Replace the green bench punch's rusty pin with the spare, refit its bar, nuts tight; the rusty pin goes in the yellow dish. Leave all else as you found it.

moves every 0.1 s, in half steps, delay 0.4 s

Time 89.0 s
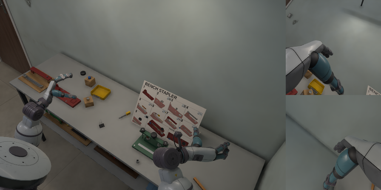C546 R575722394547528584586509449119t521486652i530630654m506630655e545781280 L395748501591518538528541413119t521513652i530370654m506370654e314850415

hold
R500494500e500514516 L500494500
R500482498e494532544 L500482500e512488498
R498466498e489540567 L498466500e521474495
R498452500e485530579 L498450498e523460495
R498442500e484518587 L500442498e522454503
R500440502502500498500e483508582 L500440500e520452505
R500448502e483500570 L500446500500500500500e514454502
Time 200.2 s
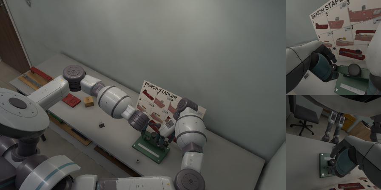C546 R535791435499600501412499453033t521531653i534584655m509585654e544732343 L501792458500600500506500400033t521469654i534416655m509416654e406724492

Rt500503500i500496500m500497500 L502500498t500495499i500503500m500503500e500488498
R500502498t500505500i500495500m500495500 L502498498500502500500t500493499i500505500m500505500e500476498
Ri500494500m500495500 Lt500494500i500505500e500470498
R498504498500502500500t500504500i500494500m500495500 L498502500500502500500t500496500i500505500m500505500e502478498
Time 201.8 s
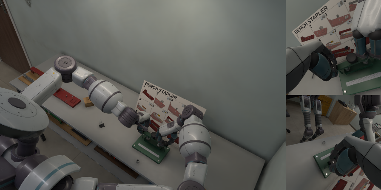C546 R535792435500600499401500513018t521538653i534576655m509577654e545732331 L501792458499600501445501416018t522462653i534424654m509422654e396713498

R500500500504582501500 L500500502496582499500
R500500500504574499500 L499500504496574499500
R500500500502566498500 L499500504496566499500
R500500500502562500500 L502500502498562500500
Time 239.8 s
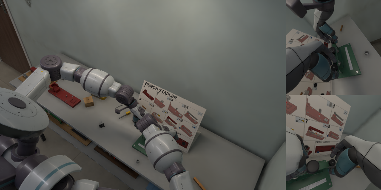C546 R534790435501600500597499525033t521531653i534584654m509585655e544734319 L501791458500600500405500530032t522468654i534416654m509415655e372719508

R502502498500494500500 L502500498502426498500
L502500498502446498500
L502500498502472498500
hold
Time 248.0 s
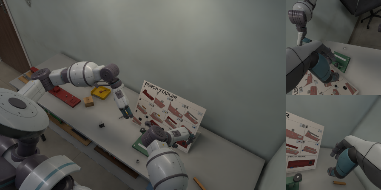C546 R552764416526595517590470530043t521526653i534590654m509590655e536725285 L478765469527595515460497592044t521474653i533410655m509409655e353744510

done
